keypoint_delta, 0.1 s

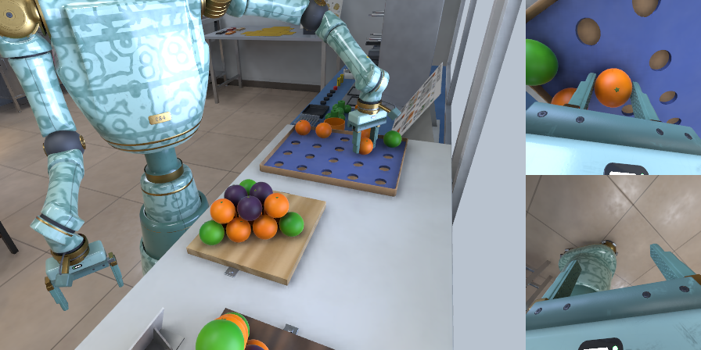R -436 618 516, 0 100 0, -87 0 -50, 110. L 288 501 941, 0 100 1, -89 0 -45, 53. Base. Camera 1385, -3 53 85, 100 6 0

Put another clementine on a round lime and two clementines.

R500500500 L498496499505499503497499499 B500500500
